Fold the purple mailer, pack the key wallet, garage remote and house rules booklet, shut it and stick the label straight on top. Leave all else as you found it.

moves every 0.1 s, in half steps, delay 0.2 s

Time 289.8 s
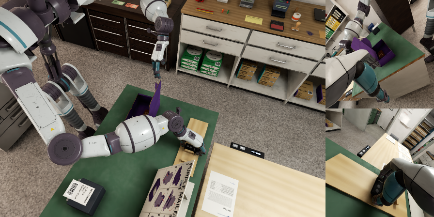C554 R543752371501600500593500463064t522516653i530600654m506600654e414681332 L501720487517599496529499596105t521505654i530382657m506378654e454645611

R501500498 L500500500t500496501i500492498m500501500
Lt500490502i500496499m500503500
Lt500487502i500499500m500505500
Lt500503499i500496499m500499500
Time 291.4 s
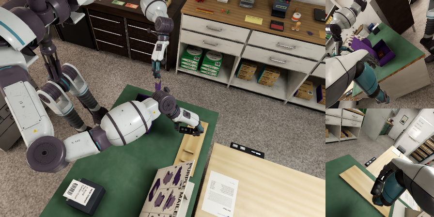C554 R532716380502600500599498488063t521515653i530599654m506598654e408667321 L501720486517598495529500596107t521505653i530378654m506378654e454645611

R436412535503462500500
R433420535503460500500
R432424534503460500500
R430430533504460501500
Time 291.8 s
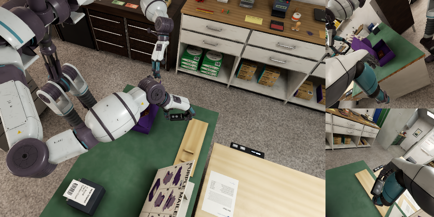C554 R519698387503600501599497515063t521515653i530599654m506598654e401659314 L501720486517599496529500596107t521505653i530378654m506378654e454645611

R429438534503460503500e470466477
R429448534503462503500t502515499
R429460537504462501500
R428474539504460501500
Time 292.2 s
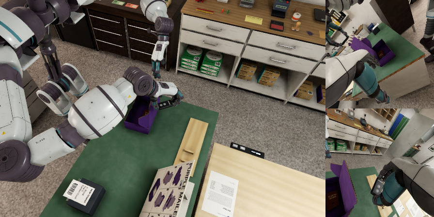C554 R504684394503600502591496542063t521515653i530599654m506598654e394652309 L501720486517599496529500596107t521505653i530378654m506378654e454645611

R428490541504460501500
R431508544503460503500
R436528548503460503500e488512498
R440552552502462504500
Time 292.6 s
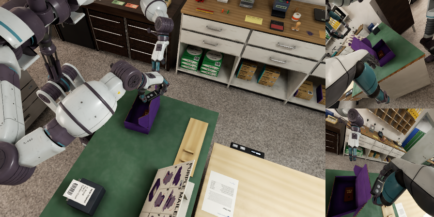C554 R489680402503600505576495565063t522515653i530599654m506598654e388650306 L501720486517599496529500596107t521505653i530378654m506378654e454645611

R447572550499464504500
R454588548499468504500
R460594544499472502500
R464600543499474502500e506544515
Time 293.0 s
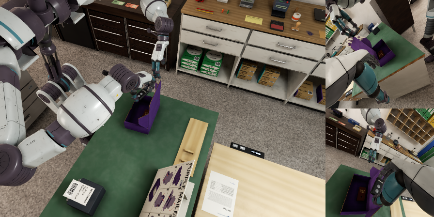C554 R477691412500600504556496583063t522515653i530599654m506598654e387655306 L501720487517599496529499596107t521505653i530378654m506378654e454645611

R465600541497476500500e507542516
R469598539496480499500e509544518
R470596538496482499500e506546518
R470590535497482497500e506542518
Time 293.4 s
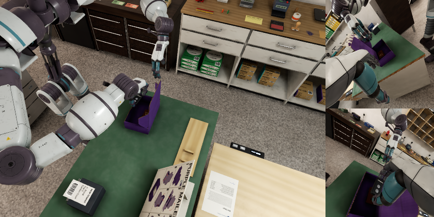C554 R470712421499600502540498592063t522515653i530599654m506598654e388664310 L501720486517598496529499596107t521505653i530378654m506378654e454645611

R475574529498484499500e504534517
R486544517
hold
Rt500515498
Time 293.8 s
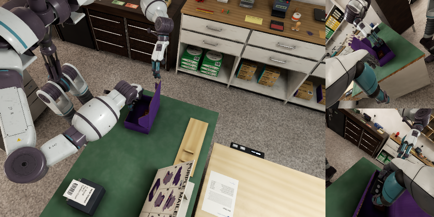C554 R465729428500600500529500596063t522515653i530599654m506598654e390673313 L501720486517599496529499596107t521505653i530378654m506378654e454645611

hold
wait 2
R500500497
hold
hold
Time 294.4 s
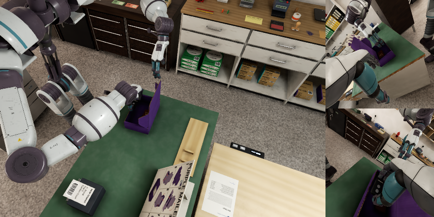C554 R465730428500600500529500596063t522515653i530599654m506598654e390674314 L501720486517599496529499596107t521505653i530378654m506378654e454645611

hold
R516540500
R527582499498500499500
R521602500
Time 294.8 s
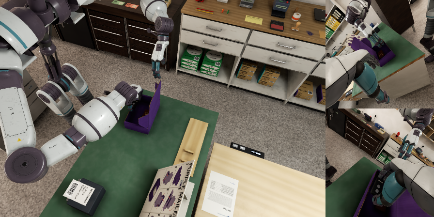C554 R465730428500600500529500596063t522515653i530599654m506598654e389674314 L501720486517599496529499596107t521505653i530378654m506378654e454645611

R508592499
R500568500
R496542499
R498518499
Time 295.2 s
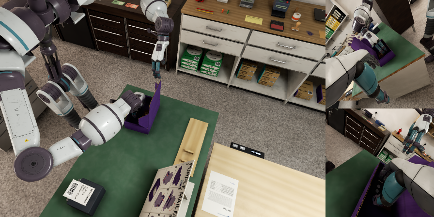C554 R469745427500600500529500596063t522515653i530599654m506598654e390682318 L501720486517599496529499596107t521505653i530378654m506378654e454645611

hold
hold
hold
Rt500511500i500493500m500496500
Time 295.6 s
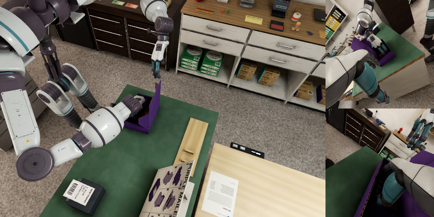C554 R468753427500600500529500596063t522515653i530599654m506598654e389684319 L501720486517598496529499596107t521505653i530378654m506378654e454645611

Rt500504500i500498500m500499500
Rt500499500i500501500m500501500
hold
Ri500501500m500501500
Rt500499500i500501500m500501500
Rt500497500i500504500m500504500
Rt500494500i500508500m500509500
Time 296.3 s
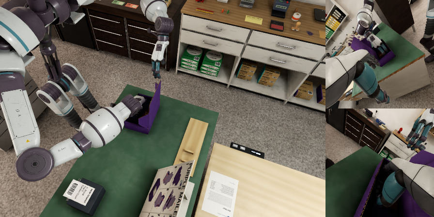C554 R468753427500600500529500596066t521513653i530600654m506599654e389684319 L501720486517599496529499596107t521505653i530378654m506378654e454645611

Rt500494500i500510500m500511500
Rt500497500i500508500m500510500
Ri500502500
Ri500498500
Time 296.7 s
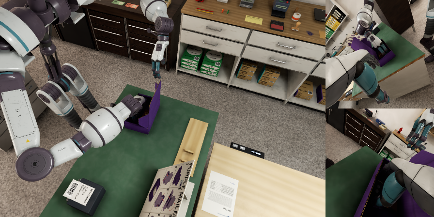C554 R468753427500600500529500596080t521508653i530609655m506608654e389684319 L501720486517599496529499596107t521505653i530378654m506378654e454645611

hold
hold
R500496500m500500501
R500474500m500499501e506482492
R500446500m500497500
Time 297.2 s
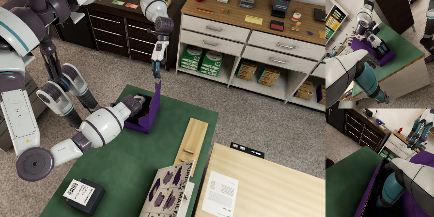C554 R468753427500600500529500596082t521508653i530608654m506612654e389684319 L501720486517599496529499596107t521505653i530378654m506378654e454645611

R499430502m500497500
R495432503m500497500
R492432504
R492430501
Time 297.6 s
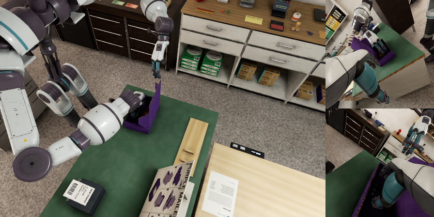C554 R468744427501600500529500596081t521508653i530608654m506610654e390680317 L501720486517599496529499596107t521505653i530378654m506378654e454645611

R498422487502502504500
R505414470503504505500
R512406455502506507500e494446476
R514406449504508508500e492444475
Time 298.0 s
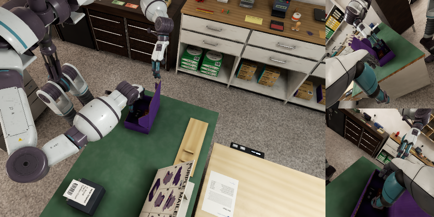C554 R467726426499600500530500595080t521508653i530608654m506608655e390674314 L501720487517599496529500596107t521505653i530378654m506378654e454645611

R518406445505508510500e490448478
R521410442505508510500e488454480
R524408441504510508500
R522410440504512508500
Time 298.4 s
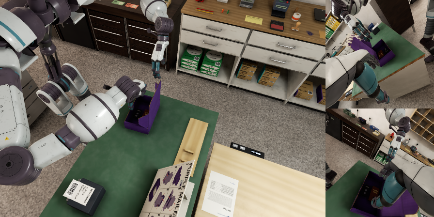C554 R469707415494600503535499594080t521508653i530608654m506608655e388663309 L501720486517599496529499596107t521505653i530378654m506378654e454645611

R521408439505512507500
R518408439506514505500
R509408442506516500500e469456481
R499408449505520497500e456454478
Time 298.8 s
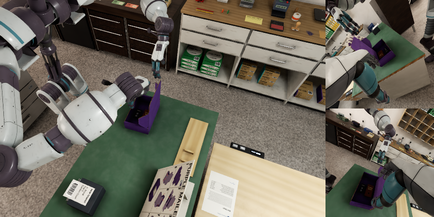C554 R474688403490599507542498591080t521508653i530608654m506608655e385654305 L501720486517598496529499596107t521505653i530378654m506378654e454645611

R482414459505522491500
R466428472502524486500
R451440487498526480500
R440450499497528479500
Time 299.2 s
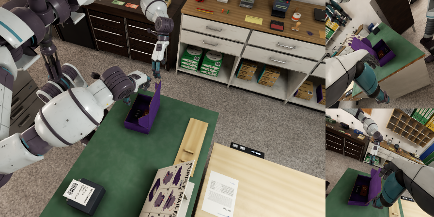C554 R472670394496599512555492583080t521508653i530608654m506608655e376646301 L501720486517599496529500596107t521505653i530378654m506378654e454645611

R435462508494528476500
R437472512494526476500
R460484510496516486500
R485494506500506494500
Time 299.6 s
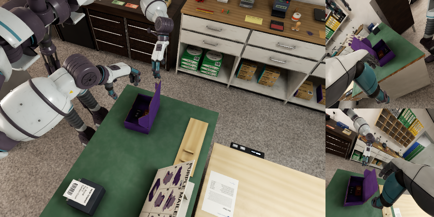C554 R461660393514599507569485571080t521508653i530608654m506608655e357639297 L501720486517599495529500596107t521505653i530378654m506378654e454645611

hold
hold
hold
hold
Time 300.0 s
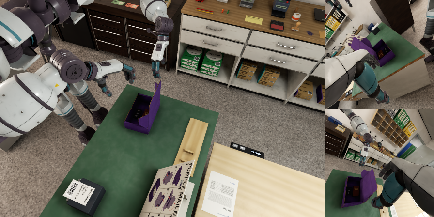C554 R458659394519598506572482568080t521508653i530608654m506608655e349637297 L501720486517599496529499596107t521505653i530378654m506378654e454645611

R497500500 L497498500
R497500500 L497498500
R498500499499500502500 L498500499
hold
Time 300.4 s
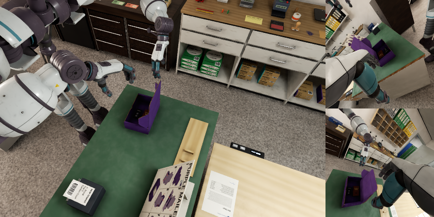C554 R457659394519598506571482568080t521508653i530608654m506608655e349637297 L501720486517598496529499596107t521505653i530378654m506378654e454645611

hold
hold
R500500500
B500502500
B500505500
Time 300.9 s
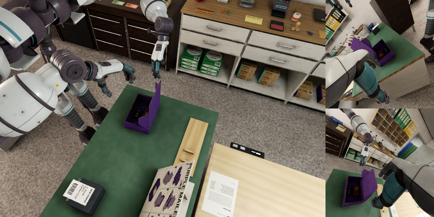C554 R457659394518598505571483568080t521508653i530608654m506608655e349637297 L501720486517599496529499596107t521505653i530378654m506378654e454645611

B500508500
R502500504 B500510500
B501512500
B501514500
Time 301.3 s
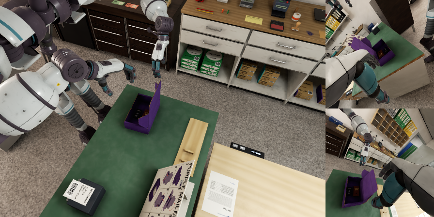C554 R458659396518598505571483568080t521508653i530608654m506608655e350637298 L502720488517599496529499596107t521505653i530378654m506378654e455645613

B501517500
B500519500
B500522500
B501524501
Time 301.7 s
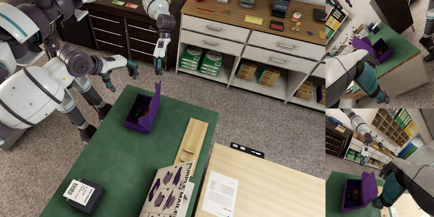C554 R461659402518598505571483568080t521508653i530608654m506608655e353637304 L504720494517599496529499596107t521505653i530378654m506378654e457645618

B501526501
B501528500
B501529500
B501531500
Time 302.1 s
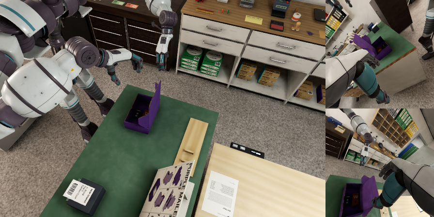C554 R465659412518598505571483568080t521508653i530608654m506608655e356637313 L508720504517598496528499596107t521505653i530378654m506378654e460645628

B501533500
B501535500
B501536501
B501537501
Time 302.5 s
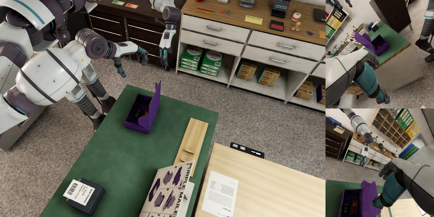C554 R470659423518598505571483568080t521508653i530608654m506608655e361637324 L513720516517598496528499596107t521505653i530378654m506378654e465645639

B501538500
B501539500
B501540500
B502541501
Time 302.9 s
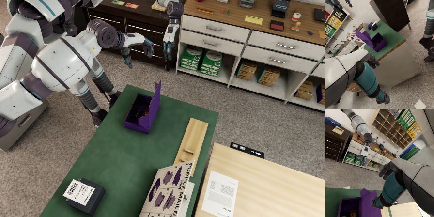C554 R476659438518598505571483568080t521508653i530608654m506608655e367637339 L519720531517599496528499596107t521505653i530378654m506378654e471645654

B502542500
B501542500
B501542500
B501542501
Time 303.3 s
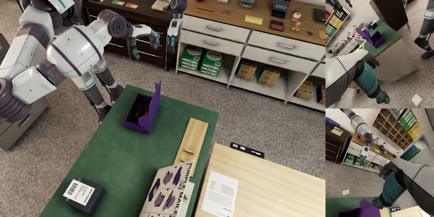C554 R482659454518598505571483568080t521508653i530608654m506608655e374637354 L525720547517599496528499596107t521505653i530378654m506378654e477645670

B501542501
B501542500
B502542500
B502541500
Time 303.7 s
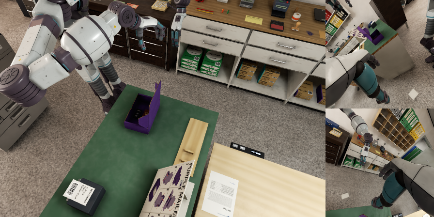C554 R489659471518598505571483568080t521508653i530608654m506608655e381637371 L532720563517598496528499596107t521505653i530378654m506378654e483645686

B501540501
B501540501
B501539500
B501538500
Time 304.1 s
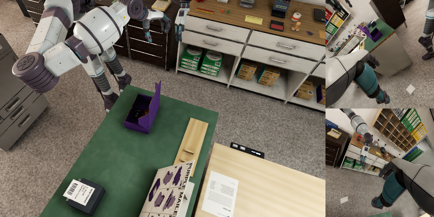C554 R496659487518598505571483568080t521508653i530608654m506608655e387637387 L538720579517599496528500596107t521505653i530378654m506378654e490645702

B501536500
B501535501
B501533500
B501532500
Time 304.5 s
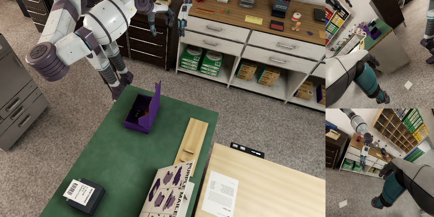C554 R501659501518598505571483568080t521508653i530608654m506608655e393637401 L544720594517599496528500596107t521505653i530378654m506378654e496645717

B501530500
B501528501
B501526500
B501525500
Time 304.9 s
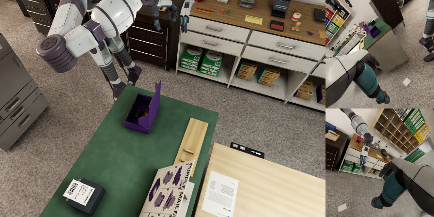C554 R506659514518598505571483568080t521508653i530608654m506608655e398637414 L549720606517599496528500596107t521505653i530378654m506378654e501645729

B501523500
B501520501
B501517500
B500515500
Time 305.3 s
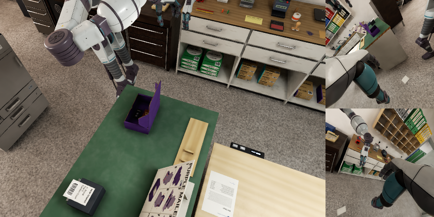C554 R510659522518598505571483568080t521508653i530608654m506608655e403637424 L552720614517599496528499596107t521505653i530378654m506378654e504645739

B500513500
B500511500
B500508500
B500505500
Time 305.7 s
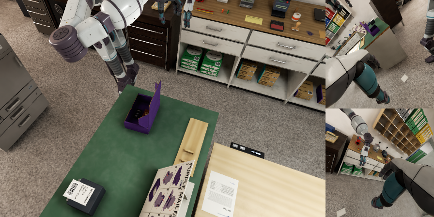C554 R512659529518598505571483568080t521508653i530608654m506608655e405637430 L555720621517599496528499596107t521505653i530378654m506378654e507645745

B500503500
hold
hold
hold
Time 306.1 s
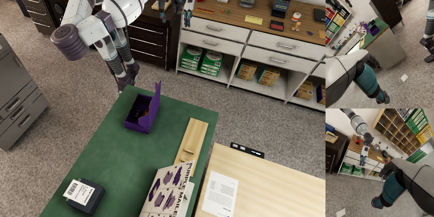C554 R513659531518598505571483568080t521508653i530608654m506608655e406637432 L556720623517599496528500596107t521505653i530378654m506378654e508645748

hold
hold
L499538476499484502500t500503500i500498500m500498500
L497574451497468503500t500506500i500499501m500494500
L495596438497462503500t501509499i500494500m500491500
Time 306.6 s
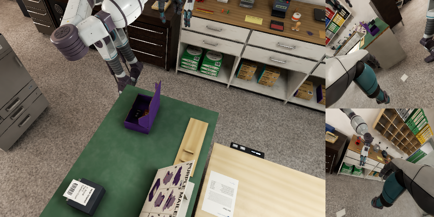C554 R513659530518598505571483568080t521508653i530608654m506608655e406637432 L556720623517599496528499596107t521505653i530378654m506378654e508645748

L496592439497462500500t501510497i500489497m500489498
L494592440497460500500t500511495i500487494m500489496
L494592440496460502500t500512493i500487493m500489493
L495592438496462502500t498510494i500490493m500491494
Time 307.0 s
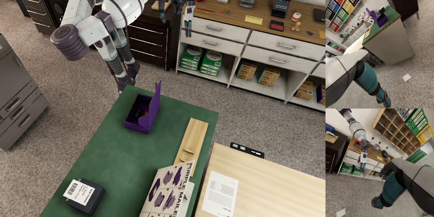C554 R513659530518598505571483568080t521508653i530608654m506608655e406637432 L555737612515599499503501600119t522515652i530372654m506370654e513655741

L496592439497462500500t500506496
L496592439497460500500
L496592439497460500500t501501498e490604441
L495592438497460500500e482606438
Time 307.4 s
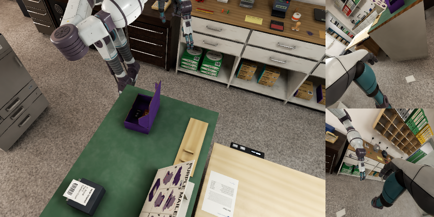C554 R513659530518598505571483568080t521508653i530608654m506608655e406637432 L554756600512599501476502597119t521526646i530359646m506358647e516672731

L496592439496460499500t500499500e473610433
L496594439496460499500e463612429
L496594439498460499500e458608423
L498592438498460499500e455604417
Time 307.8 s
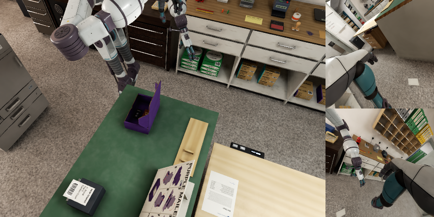C554 R513659530518598505571483568080t521508653i530608654m506608655e406637432 L554775587509600502449503586119t522527644i530358645m506357647e513694719

L496594439497462500500e450598413
L494596440497462500500e446594409
L498592438498460499500e445584404
L496592439498460499500
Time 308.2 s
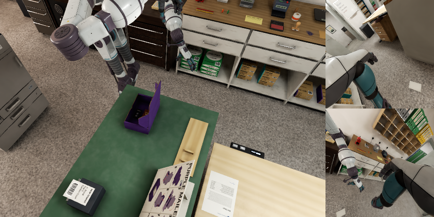C554 R513659530518598505571483568080t521508653i530608654m506608655e406637432 L553795575506600502427503568119t522526644i530358645m506357647e505714702

L496594439497460500500
L496594439497460500500
L494594440499460502500e449550384
L496592439500460500500e456540379
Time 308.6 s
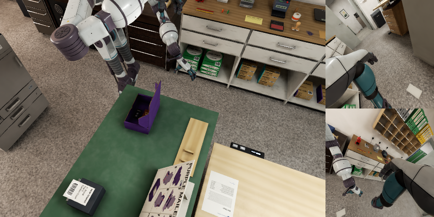C554 R513659530518598505571483568080t521508653i530608654m506608655e406637432 L552814563503600502411502545119t522526644i530358645m506357647e494730682

L498592441498460499500e458530373
L496594439497462500500e459522366
L497584442497464500500e469508366
L495554462500476500500e481502411
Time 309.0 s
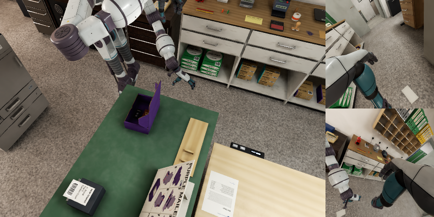C554 R513659530518598505571483568080t521508653i530608654m506608655e406637432 L551834551500600501402500518119t522527644i530358645m506357647e485739657

L496522486e491500464
hold
hold
hold
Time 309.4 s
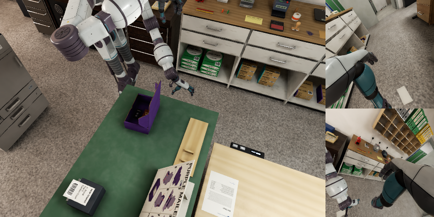C554 R513659530518598506571483568080t521508653i530608654m506608655e406637432 L551846543499600500400499501119t522527644i530358645m506357647e481740638

hold
L501502498
L501502498
hold
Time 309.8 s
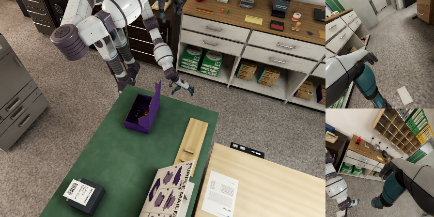C554 R513659531518598505571483568080t521508653i530608654m506608655e406637432 L551845543500600500400500501119t522527644i530358645m506357647e481740638

hold
hold
hold
R536488510500504500500 L507502545500486500500
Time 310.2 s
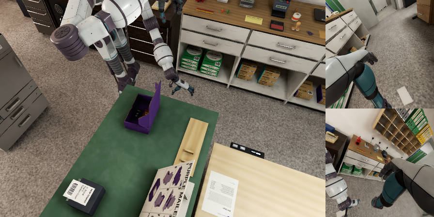C554 R513659530518598505571483568080t521508653i530608654m506608655e406637432 L551846543500600500400500501119t522527644i530358645m506357647e481740638

R573476522500508500500 L513504590500472500500
R596470532500510500500 L517510616500466500500e481512568
R598470533499510502500 L519506613500464500500e485508564
R592470531498510499500 L516504614500464500500e484504560
